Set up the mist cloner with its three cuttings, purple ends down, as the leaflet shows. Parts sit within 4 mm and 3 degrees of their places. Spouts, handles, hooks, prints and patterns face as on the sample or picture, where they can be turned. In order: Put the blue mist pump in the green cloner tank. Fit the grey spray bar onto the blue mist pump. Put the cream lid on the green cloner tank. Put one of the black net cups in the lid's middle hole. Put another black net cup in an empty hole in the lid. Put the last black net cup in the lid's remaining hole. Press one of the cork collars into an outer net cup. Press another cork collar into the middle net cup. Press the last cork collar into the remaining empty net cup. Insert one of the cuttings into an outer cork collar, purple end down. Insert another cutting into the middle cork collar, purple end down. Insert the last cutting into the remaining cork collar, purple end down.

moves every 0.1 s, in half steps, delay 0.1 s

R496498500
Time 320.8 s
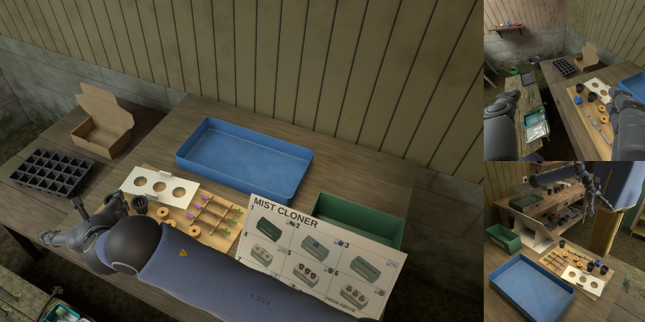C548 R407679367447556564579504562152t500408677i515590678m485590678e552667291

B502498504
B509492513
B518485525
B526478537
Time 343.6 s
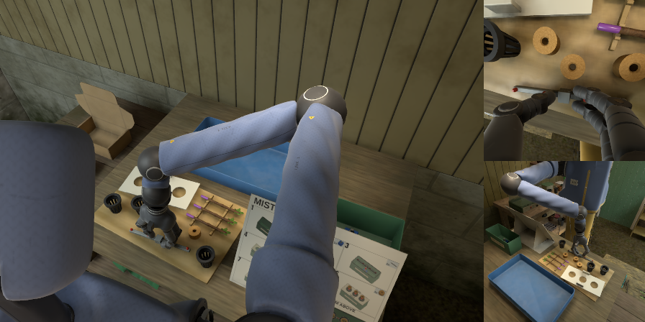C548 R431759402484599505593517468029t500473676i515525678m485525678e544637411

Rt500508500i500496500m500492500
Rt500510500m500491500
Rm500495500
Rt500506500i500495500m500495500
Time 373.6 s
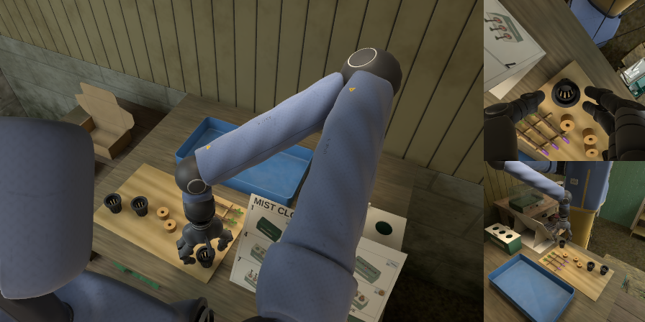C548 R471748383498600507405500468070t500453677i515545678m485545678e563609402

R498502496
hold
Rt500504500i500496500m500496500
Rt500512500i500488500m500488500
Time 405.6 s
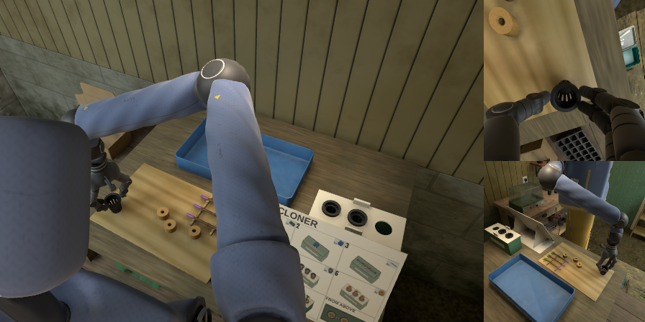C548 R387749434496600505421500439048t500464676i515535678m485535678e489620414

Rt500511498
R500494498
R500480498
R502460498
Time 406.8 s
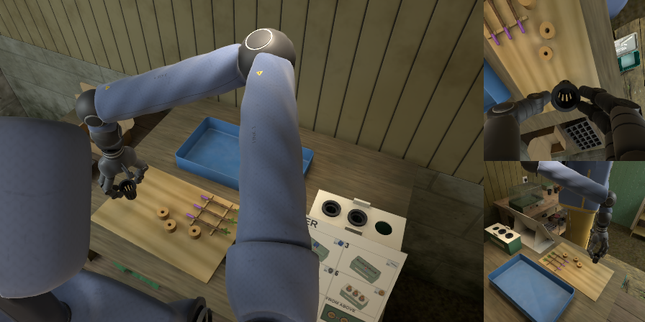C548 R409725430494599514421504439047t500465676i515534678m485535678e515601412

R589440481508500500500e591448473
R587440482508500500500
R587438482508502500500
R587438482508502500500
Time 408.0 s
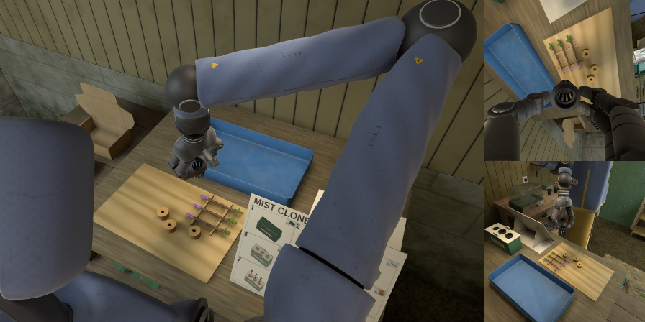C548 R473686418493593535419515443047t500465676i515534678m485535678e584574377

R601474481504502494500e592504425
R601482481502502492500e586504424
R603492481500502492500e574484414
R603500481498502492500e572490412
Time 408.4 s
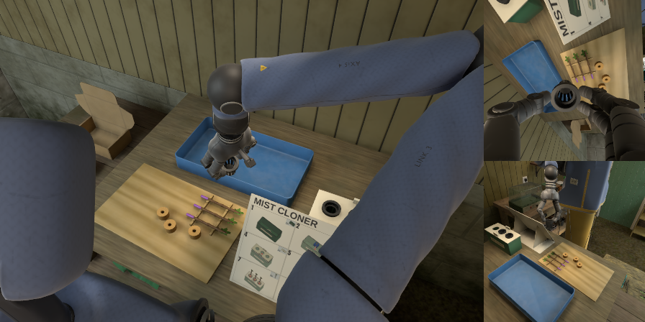C548 R497682414497593537420520444047t500465676i515534678m485535678e602572359

R603506481496504494500e578520418
R603512481494502494500e584540420
R605514483494502496500e580548418
R603516483494502496500e576552416
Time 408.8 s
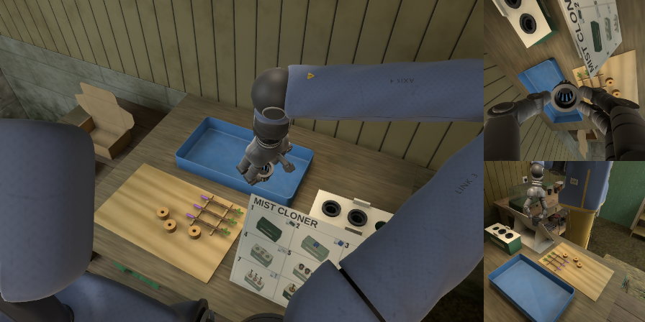C548 R517684411500594535420521444047t500465676i515534678m485535678e615575345

R601520483492500498500e572556412
R601522483490502499500
R601524483490502499500
R601526481490500501500e552560415
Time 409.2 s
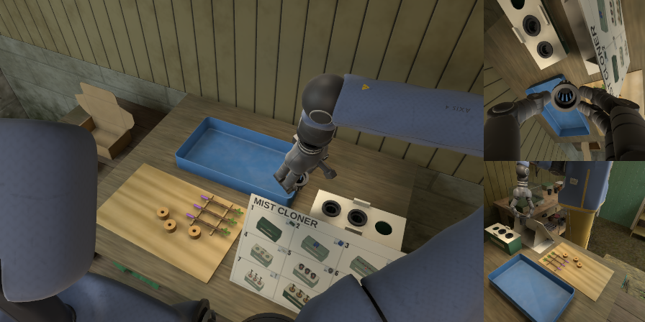C548 R544689406500596528419517444047t500465676i515534678m485535678e633590322

R601526483490500501500e546556418
R601526483490502501500e538554424
R601528483488502501500e532552430
R601526483488500501500e527546435
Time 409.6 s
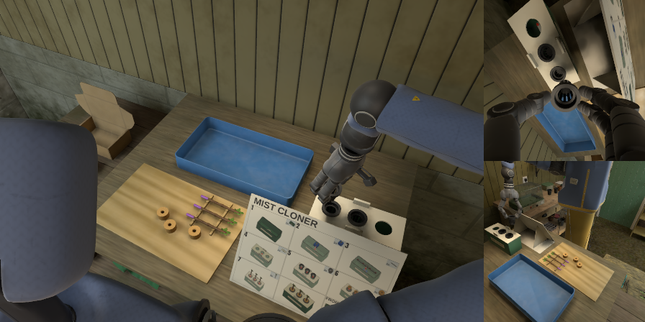C548 R566696402498598520419510443047t500465676i515534678m485535678e641601305

R601526483488500501500
R601526483490502499500
R601528483490502499500
R595528483490500501500e510530463
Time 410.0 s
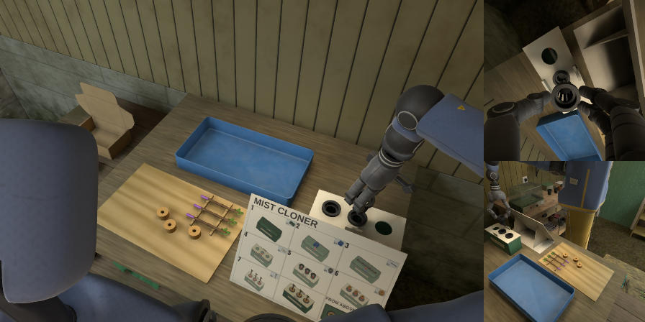C548 R590702398497599512418504442047t500465676i515534678m485535678e645611294

R577536486492500500500e507522474
R554542491494500498500
R526542495
R506534500
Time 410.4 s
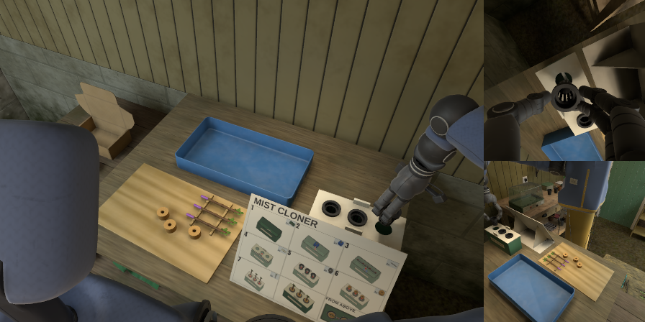C548 R605711395495600505419499442047t500465676i515534678m485535678e646615290

R496518498
R496504498
hold
hold
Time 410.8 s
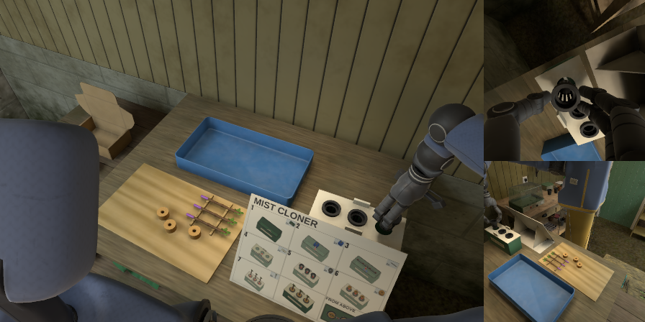C548 R606716396496600506419500442047t500465676i515534678m485535678e646615291

hold
hold
R496496498
R494494498
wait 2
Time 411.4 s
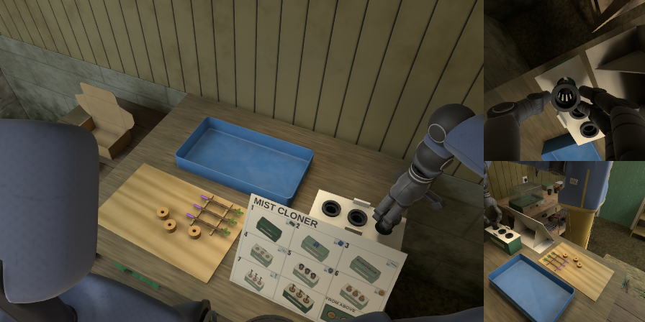C548 R605715396496600506419500442047t500465676i515534678m485535678e646615291

hold
R496510498
R494522498
R494532498
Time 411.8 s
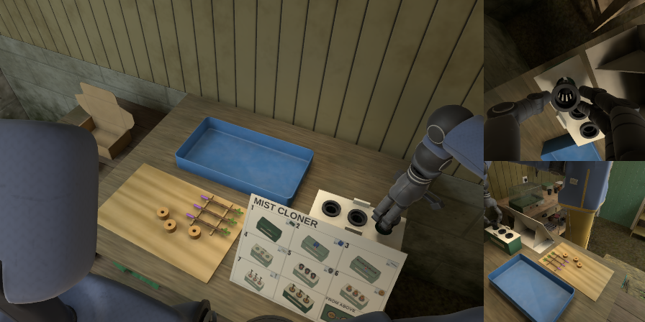C548 R605717396496600505419500442047t500465676i515534678m485535678e646616291

R494534500
R496532498
R496526498e500504502
R496520496
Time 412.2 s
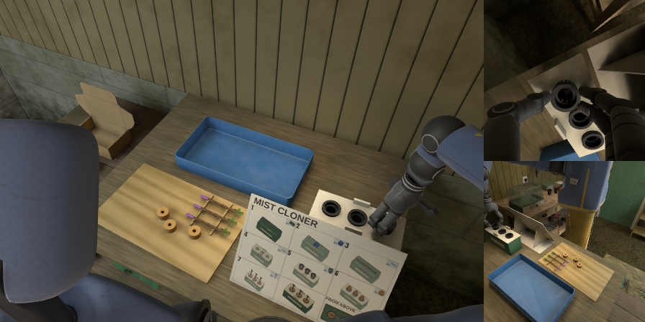C548 R604725396496600505419500442047t500465676i515534678m485535678e646618293

R496514498t500508498i500494499m500493499
R498508498t500503500i500498500m500498500
Rt500499500i500501500m500501500
Rt500498500i500502500m500502500
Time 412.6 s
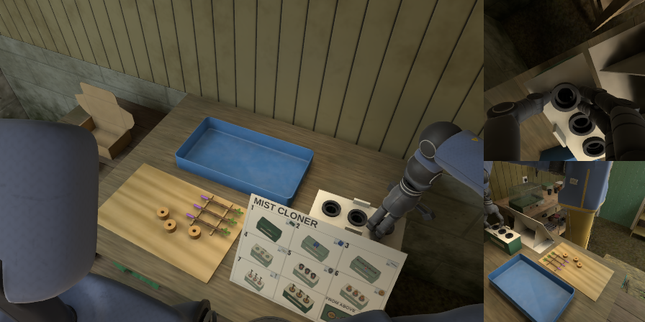C548 R604728396496600506419500442048t500464677i515535678m485535678e646618293

Rt500497500i500503500m500503500
Rt500496500i500504500m500504500
Rt500493500i500508500m500506500
Ri500508500
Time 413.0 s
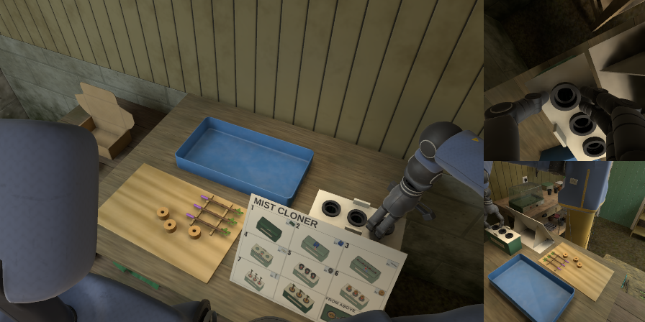C548 R604728396496600506419500442055t500460677i515538678m485539678e646618293

Ri500508500m500503500
hold
hold
hold
R498478498
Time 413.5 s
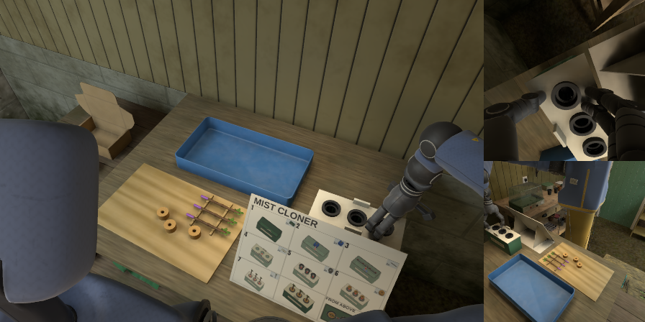C548 R604728396496600506419500442066t500456677i515546678m485542678e646618293

R494460500t500504500i500498501m500496500
R476446509500504500500t500505500i500490500m500495500
R457440522500506500500t500505500
R434448539500510500500t500504500i500495500m500496500e485460557
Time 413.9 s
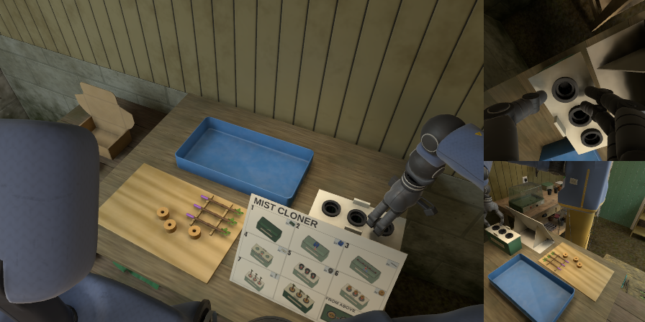C548 R601720397496600506418500443059t500459677i515542678m485539678e645614295

R416462550500512500500t500501500m500499500e478458577
R411468553502514500500t500505500i500498500m500497500e474462579
R410470551502514502500t500501500m500499500e474466573
R412468551502514502500t500504499i500496499m500497499e472468574
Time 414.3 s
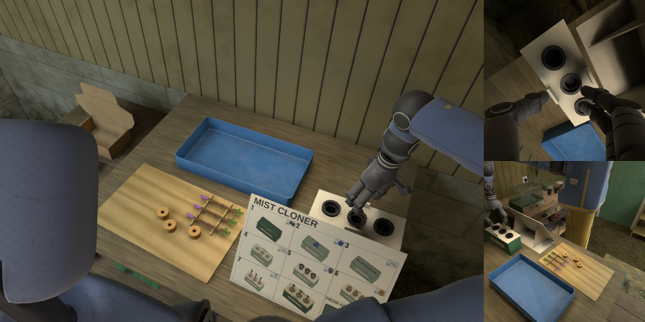C548 R587713407497600507413501450053t500462677i515538678m485537678e641607309

R410470551502514502500t500499500i500499500m500500501e468470576
R410470549502512502500m500500501e466474574
R408470549502512502500m500501500e462474574
R406474547502514504500e460476572
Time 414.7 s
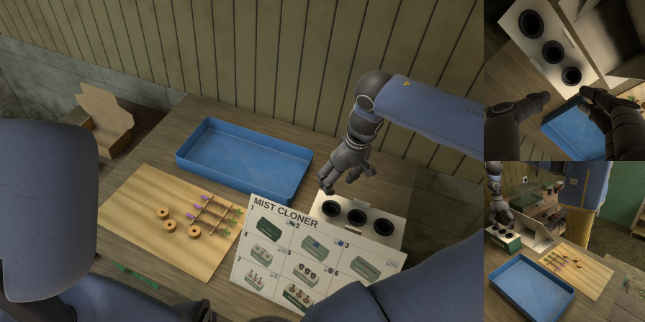C548 R568707419497600508408501460050t500463676i515536678m485536678e634599327

R404476543502514504500e458480570
R402480535502514502500e455482568
R399482529504514502500e453484566
R397490517502514502500e453488564
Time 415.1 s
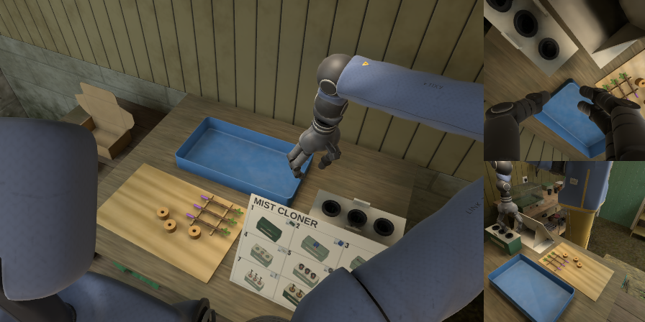C548 R544702430497599510404500471051t500463677i515536678m485536678e620591348

R394500505502514504500e453496562
R396516493502514504500e457506558
R401528485502514502500e459514558
R405538477502514502500e461520556
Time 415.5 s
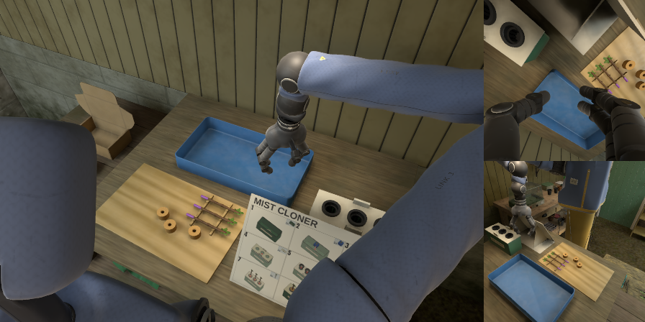C548 R522704431497599512402499482051t500463677i515536678m485536678e609590363

R406544473502514504500e459524554
R408548469502512504500e457528554
R412550466502512502500e455530556
R414552464502514502500e453532556
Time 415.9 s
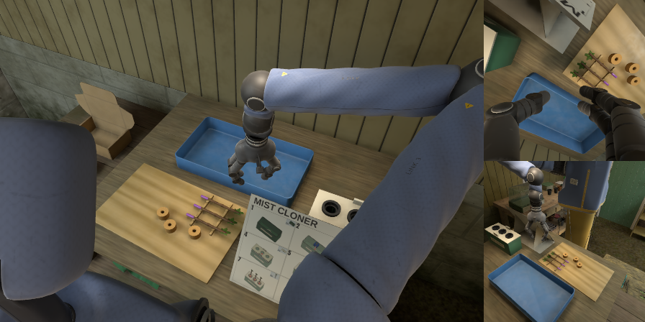C548 R502714426497599514400498492051t500463677i515536678m485536678e597595377

R414554464502514504500e445538557
R416556462502514504500e445542555
R418556464502514504500e437544555
R418556464502512502500e433544555
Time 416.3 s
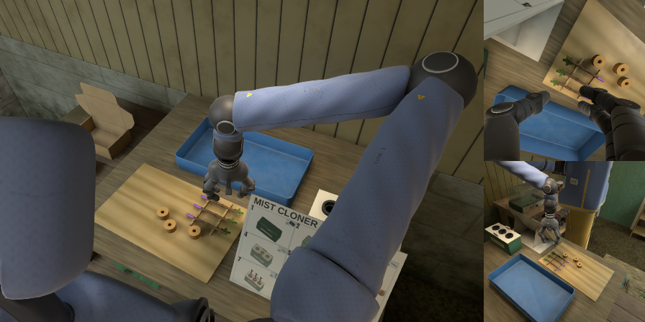C548 R484727418497599516400496504051t500463677i515536678m485536678e582602390

R418556464502512502500e427546554
R422552464502512504500e430546546
R428546468502512504500
R447534475502508502500
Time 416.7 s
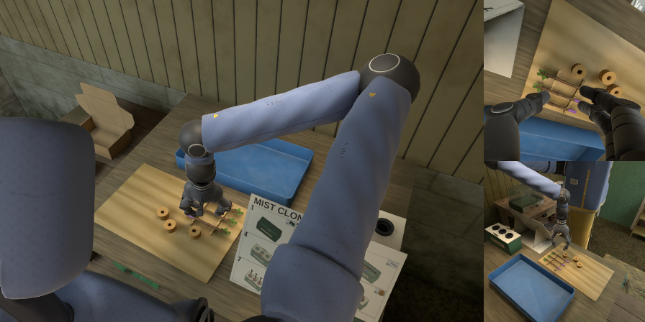C548 R466739411496598518401494513051t500463677i515536678m485536678e565612402

R467520486500504502500
R484508491500502502500
R494502494
hold
